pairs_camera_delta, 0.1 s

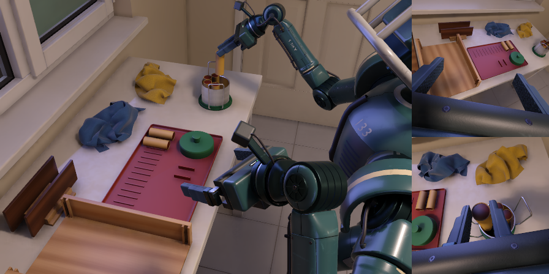R 51 -288 1399, -76 43 48, 13 -62 77, 29. L 17 57 699, -57 -2 82, 74 -45 50, 110. Base. Camera 1669, 0 -78 -62

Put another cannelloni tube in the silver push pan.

R: position x=+0 y=-2 z=+25 rotation rx=+0.2 ry=+0.1 rz=+0.2 grip=-9 | L: position x=+0 y=+0 z=+0 | base forward=+0 left=+0 turn_left=+0.0
